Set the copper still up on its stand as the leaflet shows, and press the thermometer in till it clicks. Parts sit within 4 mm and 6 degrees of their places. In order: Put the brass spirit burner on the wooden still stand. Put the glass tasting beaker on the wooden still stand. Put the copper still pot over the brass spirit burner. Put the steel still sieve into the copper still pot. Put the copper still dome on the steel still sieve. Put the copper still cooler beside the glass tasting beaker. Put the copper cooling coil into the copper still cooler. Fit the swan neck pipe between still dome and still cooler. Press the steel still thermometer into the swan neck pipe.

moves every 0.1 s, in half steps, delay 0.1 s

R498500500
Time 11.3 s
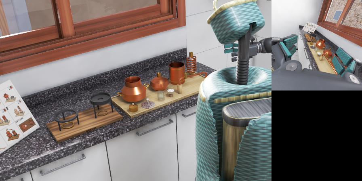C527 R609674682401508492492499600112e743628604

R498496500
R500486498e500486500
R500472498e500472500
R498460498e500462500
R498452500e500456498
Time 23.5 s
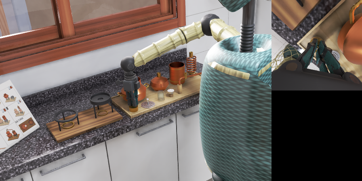C527 R475728666501600500546499589008e587635690

hold
hold
R500500500
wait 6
R500488498
R498474498
R496450499
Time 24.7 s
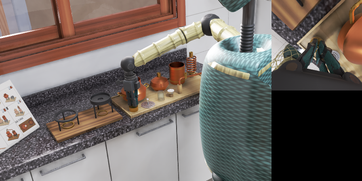C527 R475727666500600500546499589008e587634690

R493428495
R482412490e495466495
R469406486
R458412484
R445424481
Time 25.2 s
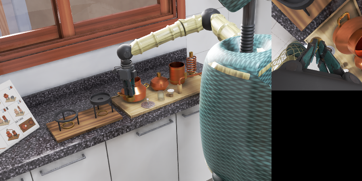C527 R470705664500600501546499589008e584624688

R429438474
R418448470
R412460467
R407472466e415498464
R405482464
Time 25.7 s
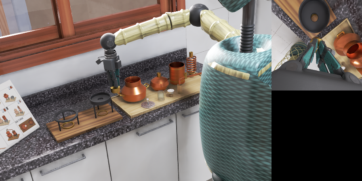C527 R449691656501600500546499589008e562618679

R403490465
R403496463500500502500
R403502463
R403508465
R403512465
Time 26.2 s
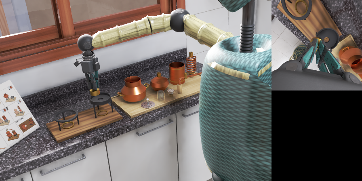C527 R422689647501600500546499589008e537621664

R405520464
R407530466
R412542469
R421554471
R436564478
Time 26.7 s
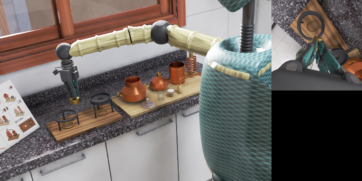C527 R396697637501600500546500589008e513631643

R454574483
R471576490
R485572495
R496554501
R500534502
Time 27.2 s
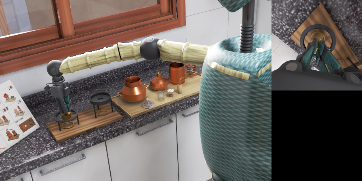C527 R386716634501600500546499589008e505643633

R500514502
hold
hold
R502500502
hold
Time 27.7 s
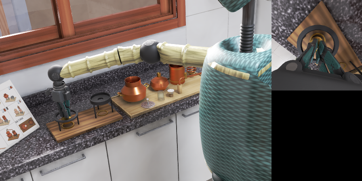C527 R386719634500600501546499589008e505644633

R502502502
R501508504
R501516504
R500522502
R500522500
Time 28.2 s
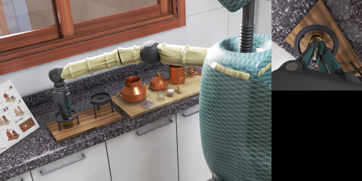C527 R387723635500600500546499589008e505646633

R500518500
R500512498
R502506498
R502502500
hold
